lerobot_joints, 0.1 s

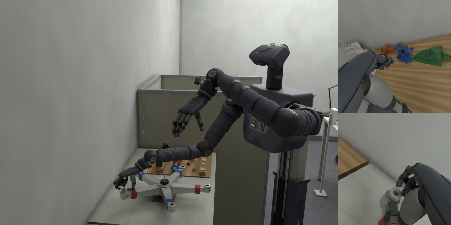R joints 23 16 -2 70 14 -41 18, 677 -335 844, 28 13 -95, 92 -30 23, 19, tips 17 23 106, 17 71 108, 6 43 74, -10 41 64, -22 40 58. L joints 103 32 -73 103 71 -98 66, 546 95 1280, 0 0 -100, -100 0 0, 96, tips 15 12 123, 21 -106 124, 4 -106 125, -13 -107 122, -28 -104 102. Torso joints 791. Base. Camera 1134 1150 1672, -42 -87 -26, -90 43 0
{"right_j1.pos": 22.9, "right_j2.pos": 16.1, "right_j3.pos": -1.7, "right_j4.pos": 69.6, "right_j5.pos": 13.6, "right_j6.pos": -41.0, "right_j7.pos": 17.9, "right_grip.pos": 20, "right_thumb_x.pos": 17.1, "right_thumb_y.pos": 23.1, "right_thumb_z.pos": 106.0, "right_index_x.pos": 16.7, "right_index_y.pos": 70.9, "right_index_z.pos": 107.7, "right_middle_x.pos": 6.4, "right_middle_y.pos": 43.2, "right_middle_z.pos": 73.7, "right_ring_x.pos": -9.9, "right_ring_y.pos": 41.0, "right_ring_z.pos": 63.9, "right_little_x.pos": -22.0, "right_little_y.pos": 39.9, "right_little_z.pos": 57.6, "left_j1.pos": 102.9, "left_j2.pos": 32.3, "left_j3.pos": -72.8, "left_j4.pos": 103.0, "left_j5.pos": 71.0, "left_j6.pos": -97.9, "left_j7.pos": 66.4, "left_grip.pos": 100, "left_thumb_x.pos": 15.1, "left_thumb_y.pos": 12.0, "left_thumb_z.pos": 123.1, "left_index_x.pos": 21.1, "left_index_y.pos": -105.7, "left_index_z.pos": 124.2, "left_middle_x.pos": 4.0, "left_middle_y.pos": -106.2, "left_middle_z.pos": 125.3, "left_ring_x.pos": -12.5, "left_ring_y.pos": -106.9, "left_ring_z.pos": 121.5, "left_little_x.pos": -28.1, "left_little_y.pos": -104.4, "left_little_z.pos": 102.2, "t1.pos": 790.6, "forward.pos": 0.0, "left.pos": 0.0, "turn_left.pos": 0.0}

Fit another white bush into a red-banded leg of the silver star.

{"right_j1.pos": 29.4, "right_j2.pos": 15.1, "right_j3.pos": -4.3, "right_j4.pos": 66.2, "right_j5.pos": 6.9, "right_j6.pos": -55.1, "right_j7.pos": 19.4, "right_grip.pos": 20, "right_thumb_x.pos": 17.0, "right_thumb_y.pos": 23.1, "right_thumb_z.pos": 106.0, "right_index_x.pos": 16.6, "right_index_y.pos": 71.0, "right_index_z.pos": 107.8, "right_middle_x.pos": 6.4, "right_middle_y.pos": 43.1, "right_middle_z.pos": 74.1, "right_ring_x.pos": -9.9, "right_ring_y.pos": 41.1, "right_ring_z.pos": 65.0, "right_little_x.pos": -21.8, "right_little_y.pos": 40.0, "right_little_z.pos": 57.6, "left_j1.pos": 102.9, "left_j2.pos": 32.3, "left_j3.pos": -72.8, "left_j4.pos": 103.0, "left_j5.pos": 71.0, "left_j6.pos": -97.8, "left_j7.pos": 66.3, "left_grip.pos": 100, "left_thumb_x.pos": 15.1, "left_thumb_y.pos": 12.0, "left_thumb_z.pos": 123.1, "left_index_x.pos": 21.1, "left_index_y.pos": -105.7, "left_index_z.pos": 124.2, "left_middle_x.pos": 4.0, "left_middle_y.pos": -106.2, "left_middle_z.pos": 125.3, "left_ring_x.pos": -12.5, "left_ring_y.pos": -106.9, "left_ring_z.pos": 121.5, "left_little_x.pos": -28.1, "left_little_y.pos": -104.4, "left_little_z.pos": 102.2, "t1.pos": 790.7, "forward.pos": 0.1, "left.pos": 0.0, "turn_left.pos": 0.0}
